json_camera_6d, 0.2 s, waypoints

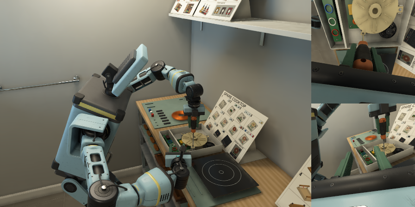R 103 205 1103, 4 -41 91, 100 -3 -6, 50. L 214 123 1318, 4 91 42, 100 -4 -1, 32. Base. Camera 855, -4 -91 -42
{"right": {"position": [0.103, 0.205, 1.103], "rotation": [-0.049, -0.913, -0.405, 0.998, -0.027, -0.060], "gripper": 0.050}, "left": {"position": [0.214, 0.123, 1.318], "rotation": [-0.006, -0.418, 0.908, 0.999, -0.041, -0.012], "gripper": 0.032}, "base": [0.000, 0.000, 0.000]}

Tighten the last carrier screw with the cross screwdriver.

{"right": {"position": [0.103, 0.206, 1.103], "rotation": [-0.048, -0.913, -0.405, 0.998, -0.026, -0.059], "gripper": 0.050}, "left": {"position": [0.215, 0.125, 1.319], "rotation": [0.448, -0.391, 0.804, 0.893, 0.153, -0.423], "gripper": 0.000}, "base": [0.000, 0.000, 0.000]}
